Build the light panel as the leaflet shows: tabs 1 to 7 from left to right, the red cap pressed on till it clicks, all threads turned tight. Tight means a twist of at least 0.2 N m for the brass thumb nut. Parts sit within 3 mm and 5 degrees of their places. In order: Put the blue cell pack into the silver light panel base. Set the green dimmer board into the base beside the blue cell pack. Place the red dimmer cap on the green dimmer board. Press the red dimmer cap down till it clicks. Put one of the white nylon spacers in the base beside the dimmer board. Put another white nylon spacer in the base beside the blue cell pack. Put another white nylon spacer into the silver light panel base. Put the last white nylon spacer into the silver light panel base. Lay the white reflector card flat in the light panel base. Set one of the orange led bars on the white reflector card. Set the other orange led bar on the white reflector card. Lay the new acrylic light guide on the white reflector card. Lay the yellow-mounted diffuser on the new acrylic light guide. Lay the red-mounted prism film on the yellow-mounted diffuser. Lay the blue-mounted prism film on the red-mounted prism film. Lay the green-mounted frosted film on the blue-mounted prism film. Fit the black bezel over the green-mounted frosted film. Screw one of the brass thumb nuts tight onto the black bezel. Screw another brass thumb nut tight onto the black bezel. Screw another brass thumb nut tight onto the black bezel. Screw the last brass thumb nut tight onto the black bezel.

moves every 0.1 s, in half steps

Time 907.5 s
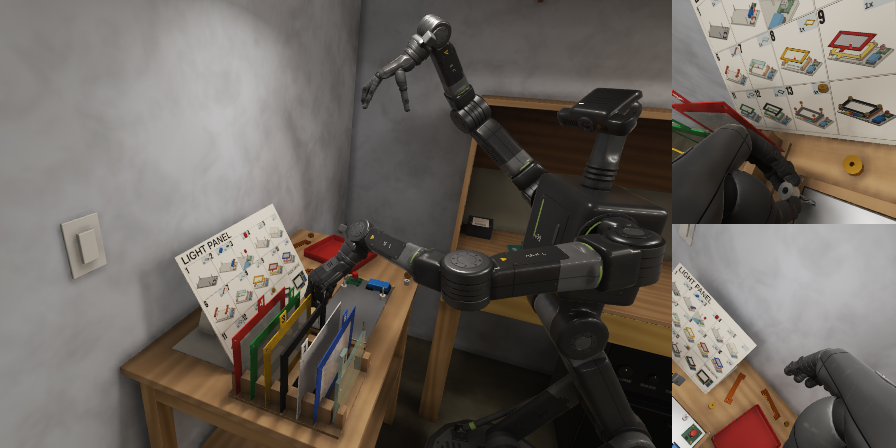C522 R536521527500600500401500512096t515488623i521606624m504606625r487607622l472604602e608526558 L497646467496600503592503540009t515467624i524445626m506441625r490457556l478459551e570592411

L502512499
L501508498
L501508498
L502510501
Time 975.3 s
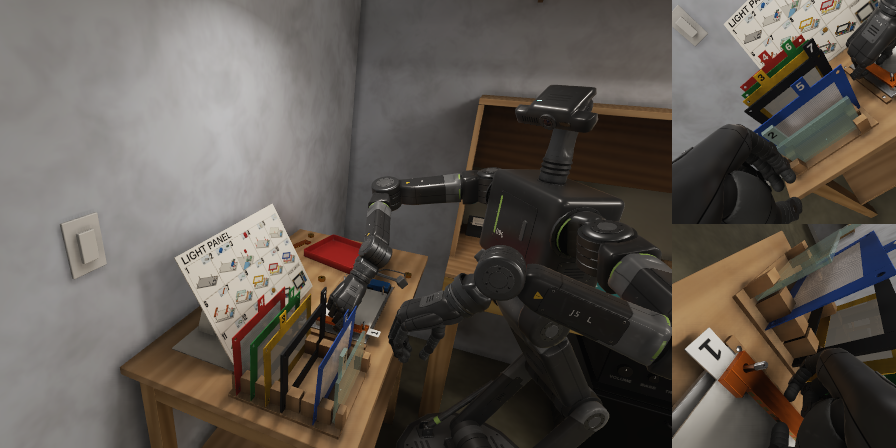C522 R510660461467593515463502407014t517527607i518565608m506545563r490543556l478542551e548593552 L542616387500600500594499465013t515468625i521439625m504440625r488439622l473436609e633581343

Rm500498507r500499503
Rt500498500m500498507r500498507l501498506
Rt500501499i500501500m500500506l500499503
R501482502t500501500m500500505r500500504l500500503
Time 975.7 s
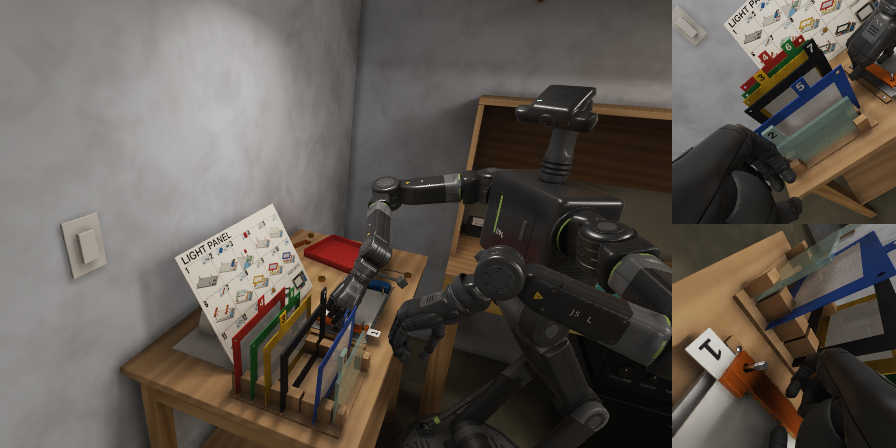C522 R510660461467593515463502407018t517524607i517570607m506543570r490541563l478540556e548593552 L542616387500600500594499465013t515468625i521439625m504440625r488439622l473436609e633581343

R501454502r500500502l500500502
R496430515496504501500t500498500i500502500r500500502
R489422540492514498500e505458543
R478440573487526496500l501500501e515470566
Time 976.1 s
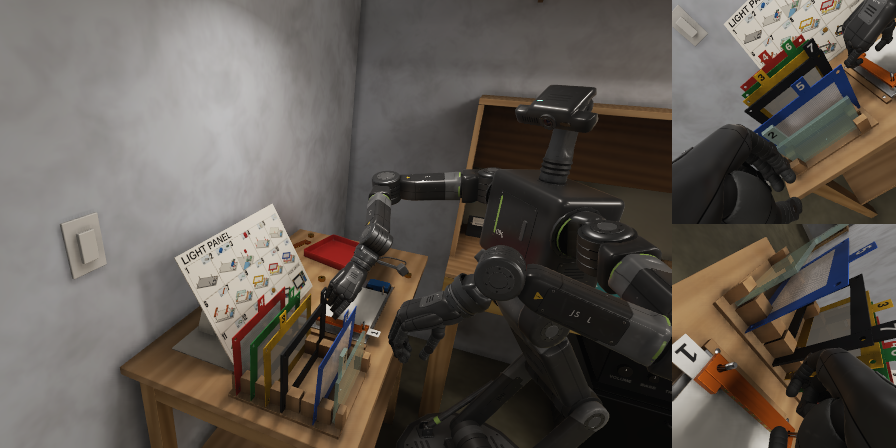C522 R510650464468594514460500408020t517523606i517571607m506543574r490541565l478540558e548588556 L542616386500600500594499465013t515468625i521439625m504440625r488439622l473436609e633581343

R469466597483536495500t500499500r500499501
R465494613479542494500
R461502618477546494500l500499501
R461504618477546494500
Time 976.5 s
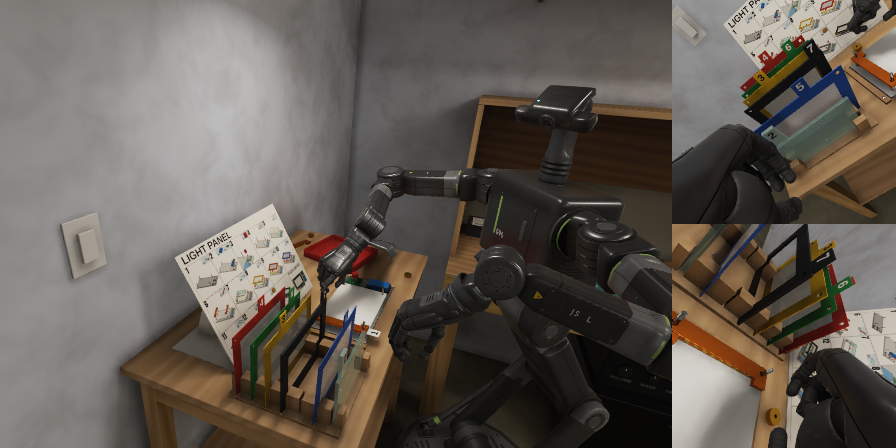C522 R503646484474596509437490423021t517522606i517572607m506543574r490540566l479539559e555589573 L542616387500600500594499465013t515468625i521439625m504440625r488439622l473436609e633581343

R461504618478546496500e548510574
R461504618478546496500e548502567
R461502618478544496500
R461504620477544494500
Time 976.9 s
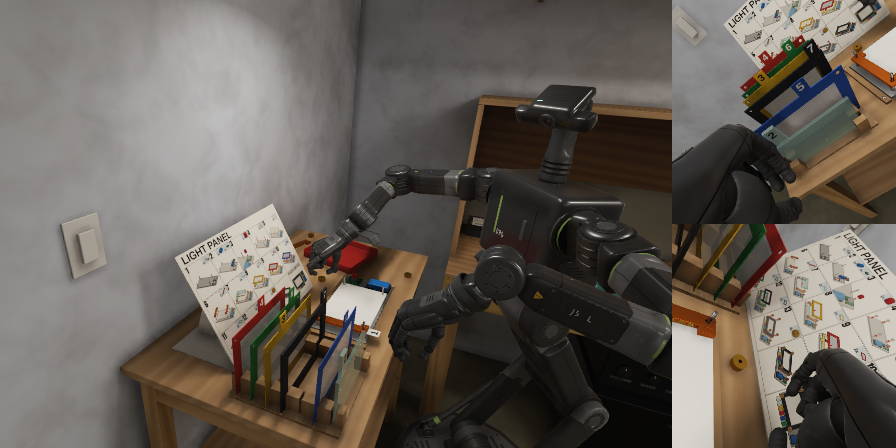C522 R495647506479598501416483448021t517522606i517572607m506543574r490540566l478539560e564590587 L542616387500600500594499465013t515468625i521439625m504440625r488439622l473436609e633581343

R461504618477544494500
R461504618477546494500
R462504616478546496500
R463504618478546496500e537496533
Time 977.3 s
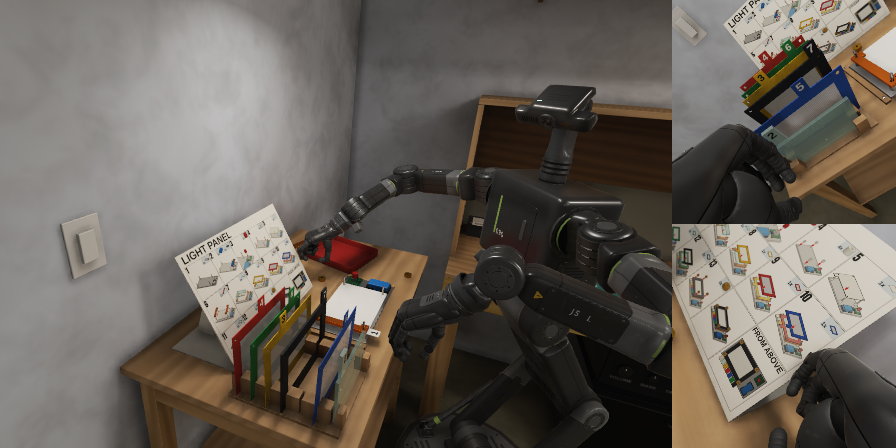C522 R488648529482598491404480478021t517522606i517572607m506543574r490540566l478539560e573591595 L542616387500600500594499465013t515468625i521439625m504440625r488439622l473436609e633581343

R463504618479544494500e530492527
R463502618477546494500e525492522
R461502618477546494500
R462504616478546496500
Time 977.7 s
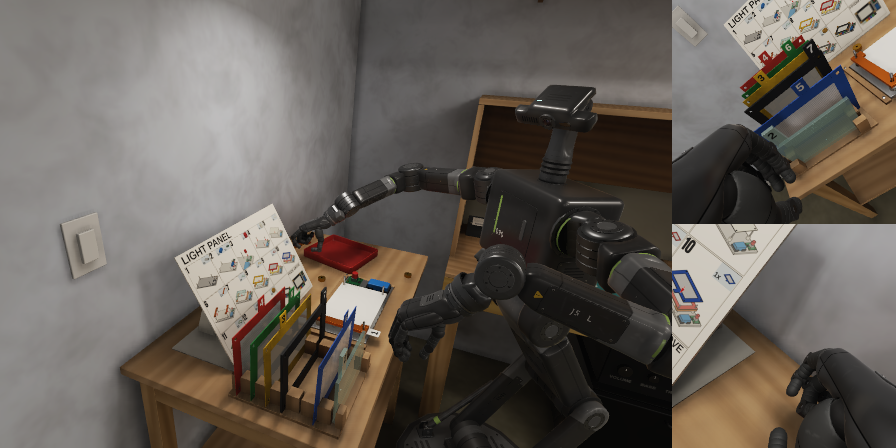C522 R480649551482597482402484511021t517522606i517572607m506543574r490540566l478539560e578590600 L542616387500600500594499465013t515468625i521439625m504440625r488439622l473436609e633581343

R464504616478544496500
R464504616479546494500
R463502618479546494500
R465512613479544494500
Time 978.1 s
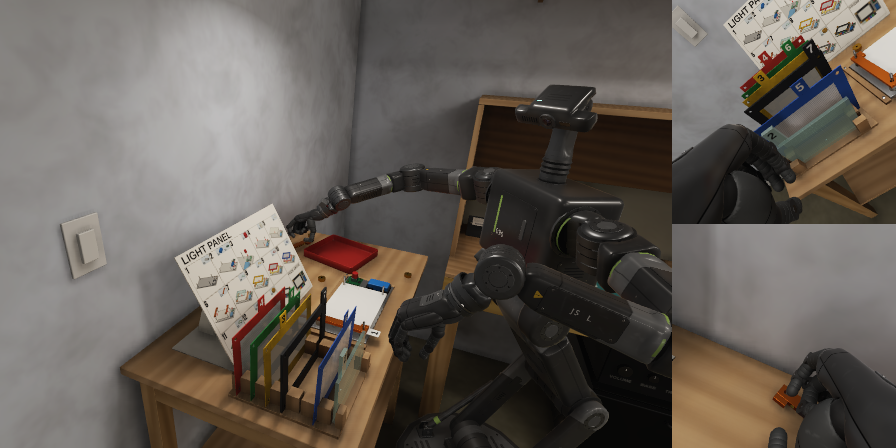C522 R473650574479594474410491542021t517522606i517572607m506543574r490540566l478539560e579591600 L542616387500600499594499465013t515468625i521439625m504440625r488439622l473436609e633581343

R466526607480542497500e481508484
R473542584484534498500
R484554551490520497500
R494550521496510499500
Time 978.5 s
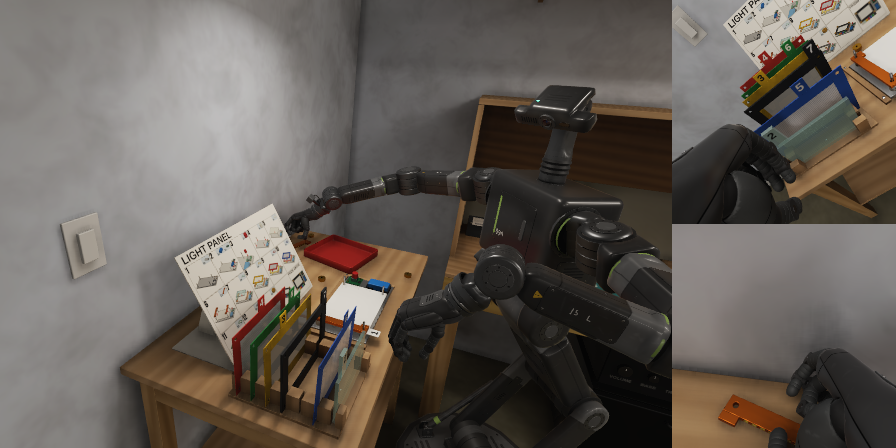C522 R467657590475591468421500562021t517522606i517572607m506543574r490540566l478539560e575594596 L542616387500600499594499465013t515468625i521439625m504440625r488439622l473436609e633581343

R498528506
hold
hold
hold
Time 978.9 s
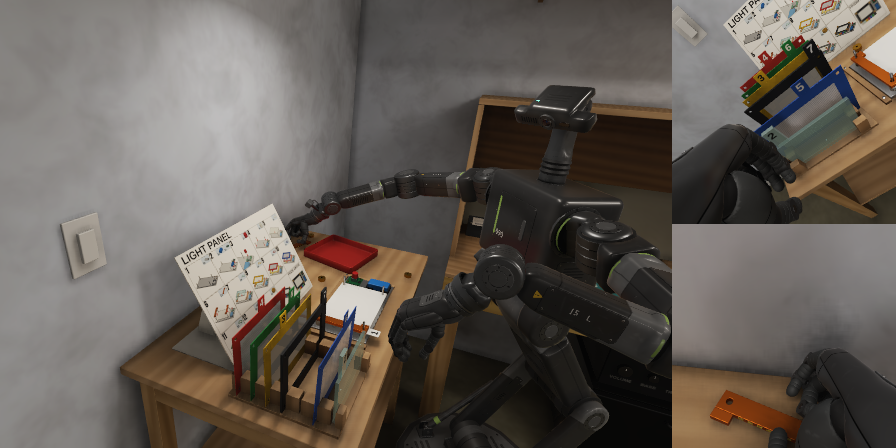C522 R467661591474591468423500563021t517522606i517572607m506543574r490540566l478539560e574596595 L542616387500600499594499465013t515468625i521439625m504440625r488439622l473436609e633581343

R502498501
R502500501
R504512499
R506526500501500498500
R506532500
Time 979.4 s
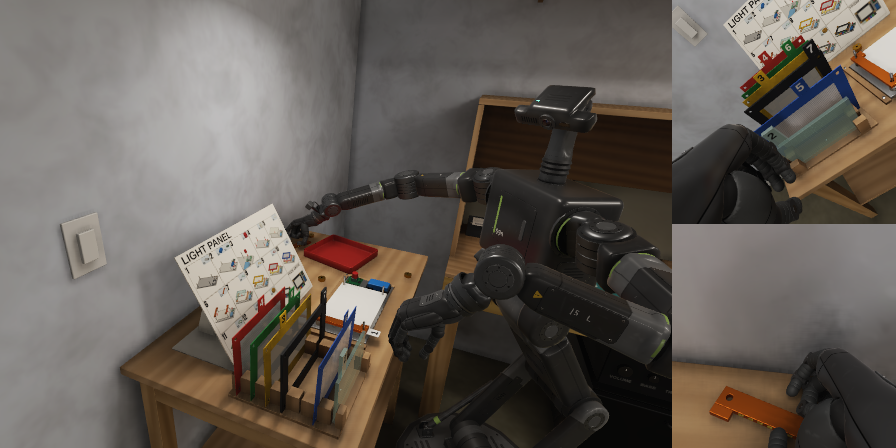C522 R467663591474591468422500563021t517522606i517572607m506543574r490540566l478539560e574597595 L542616387500600499594499465013t515468625i521439625m504440625r488439622l473436609e633581343

R504528499
R502516499
hold
hold
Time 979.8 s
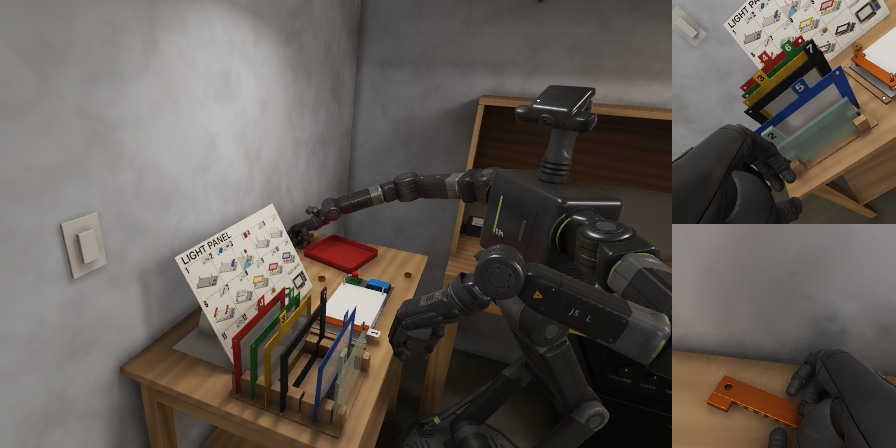C522 R468668591475591468423500563021t517522606i517572607m506543574r490540566l478539560e574598594 L542616387500600499594499465013t515468625i521439625m504440625r488439622l473436609e633581343

Rt500503500i500498500
Rt500505500i500495500
hold
Ri500495500
Rt500502500i501495500
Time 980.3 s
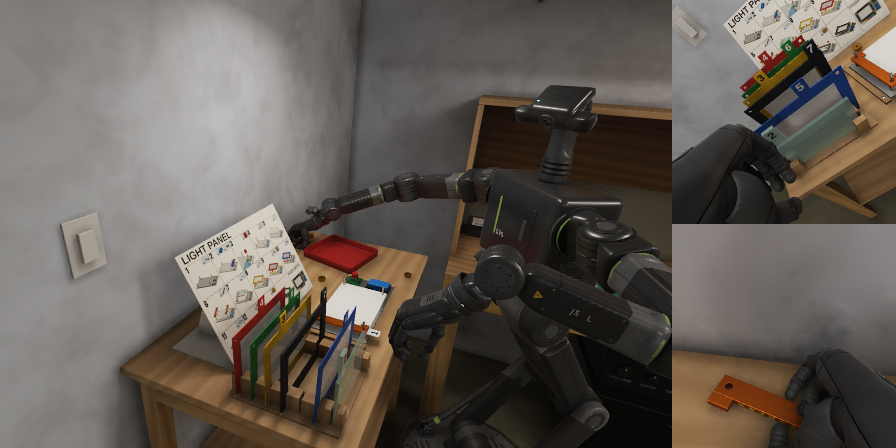C522 R468668591475591469423500563014t517526606i517567607m506543574r490540566l478539560e574598594 L542616387500600499594499465013t515468625i521439625m504440625r488439622l473436609e633581343

Rt500502500i501495500
Rt500502500i501495500
Rt500503500i500495500
Rt500501499i500499499
Rt500505498i501496497m500500498r500501498l501501498
Rt500508496i501492495m500500497r500500497
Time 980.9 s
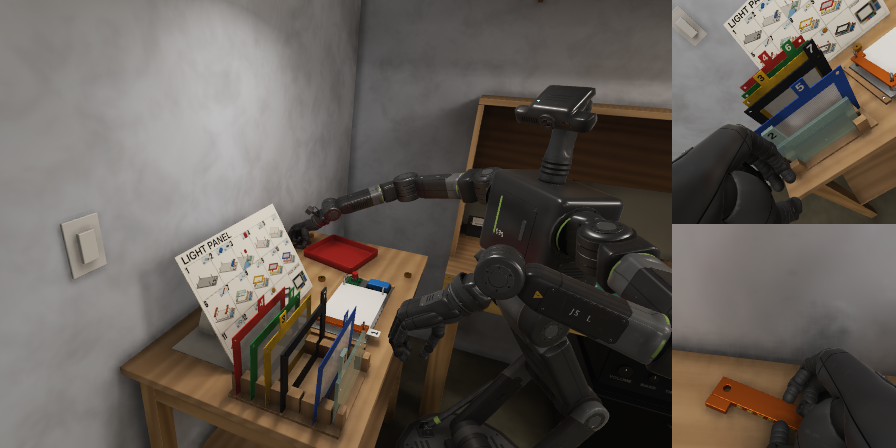C522 R468668591475592469423500563009t518529606i518562607m506543573r490540566l478539559e574598594 L542616387500600499594499465013t515468625i521439625m504440625r488439622l473436609e633581343

Rt500505498i501494497m500500497r500500497l501501497
Rt500502499i501496498m500500497r500500497
Rm500500497r500500497l500500498
Rm500500497r500500497l500500498
Rt499501499m500500497r500500497l500500498
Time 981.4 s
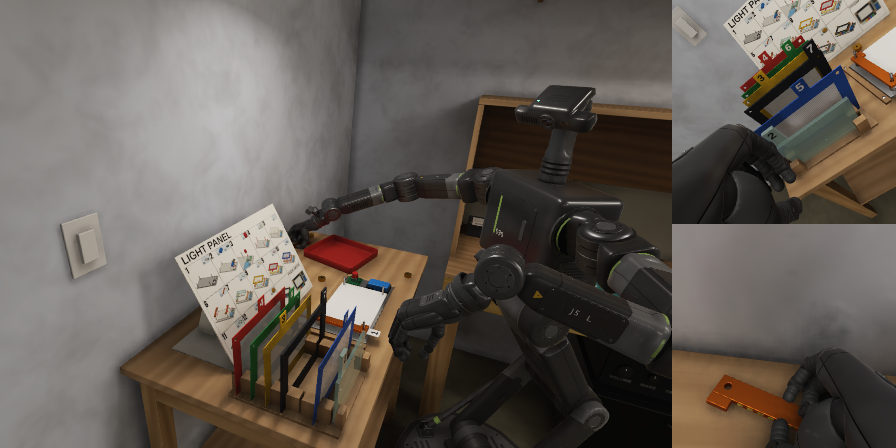C522 R468668591475592469423500563009t518530606i518563607m506543569r490540562l479540556e574598594 L542616387500600499594499465013t515468625i521439625m504440625r488439622l473436609e633581343

hold
Rm500500497r500501497l500501498
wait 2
R501500498m500501498r500501499l500501498
hold
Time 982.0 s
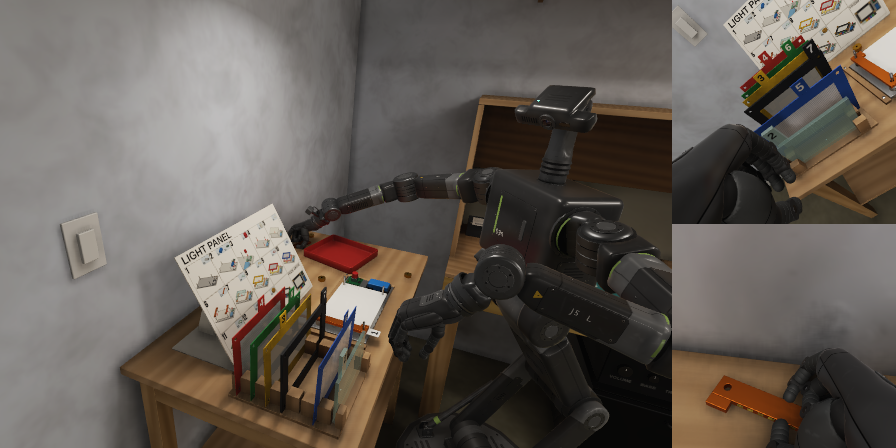C522 R468668591475591469423500563009t518530606i518563607m506544564r490541557l478541552e574598594 L542616387500600499594499465013t515468625i521439625m504440625r488439622l473436609e633581343

hold
Rt500502499i501494498m500501499r499501499
Ri500495498
Rt500503499i501494498r500501499
R502484499t500504498i501492497
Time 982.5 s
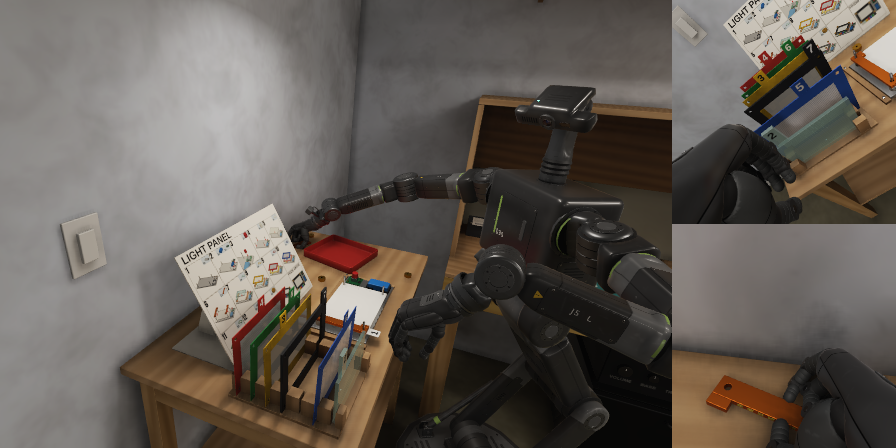C522 R468668591475591469423500563009t518530606i518563608m506545562r490542556l478542551e574598594 L542616387500600499594499465013t515468625i521439625m504440625r488439622l473436609e633581343

R502456499t500505497i502491496
R501420498i501492496
R504394495t499501499i500496498
R516386481500504500500t499502498i500494497e523450529
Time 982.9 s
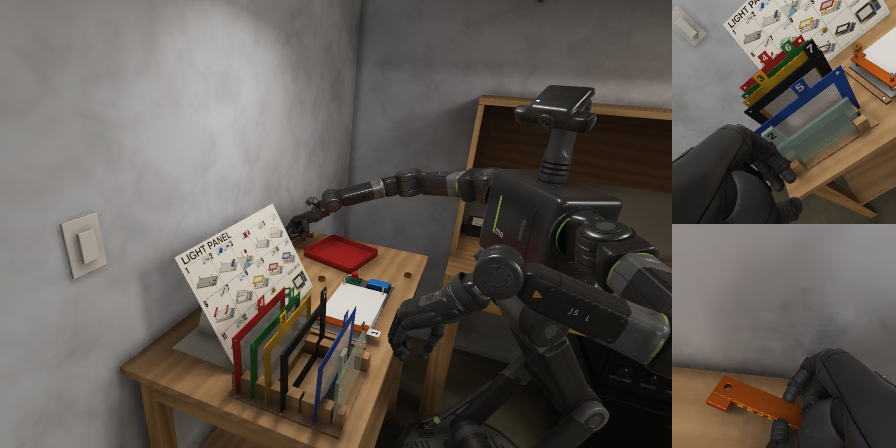C522 R468656590475592469423500563009t518530606i518563608m506545562r490543556l478542551e576594597 L542616387501600499594499465013t515468625i521439625m504440625r488439622l473436609e633581343

R530392460500508500500t499503498i501493497
R543416435500512500500t500505497i502492496
R555446416500516500500i502491496
R563468401500520500500t500507496i502490495
